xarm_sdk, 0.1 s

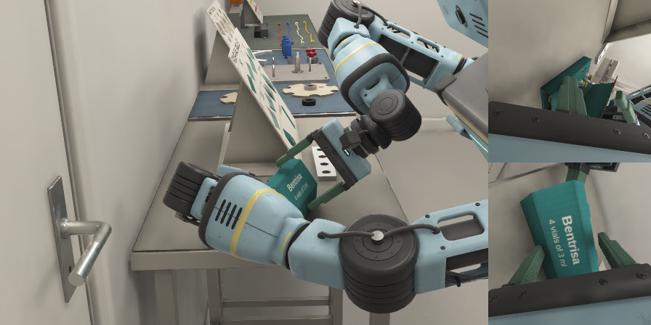R 491 -72 911, 80 -7 -59, 57 -22 79, 87. L 568 -37 874, -46 -74 -50, -28 -41 87, 0. Base. Camera 550 1016 1341, 3 -94 -34, -100 -2 -4
right.set_servo_cartesian([490.9, -72.1, 911.1, 126.7, -7.9, 79.3])
right.set_gripper_position(670)
left.set_servo_cartesian([568.1, -37.4, 874.0, 120.0, -1.1, -32.3])
left.set_gripper_position(0)
base.move(0.0, 0.0, 0.0)

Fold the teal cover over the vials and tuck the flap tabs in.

right.set_servo_cartesian([493.5, -73.4, 910.0, 126.4, -7.7, 79.2])
right.set_gripper_position(665)
left.set_servo_cartesian([566.0, -36.6, 862.3, 121.2, -0.3, -32.9])
